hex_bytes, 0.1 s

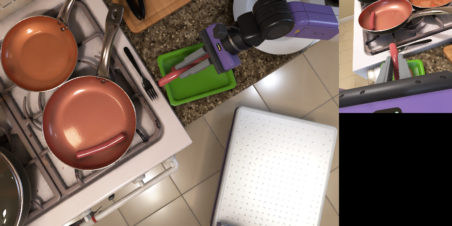R 32 890 168, -72 61 -32, -42 -1 91, 15. Camera 1924, 0 100 6, 100 0 0

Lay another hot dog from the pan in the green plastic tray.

71F7F47D97FB81B806DFF
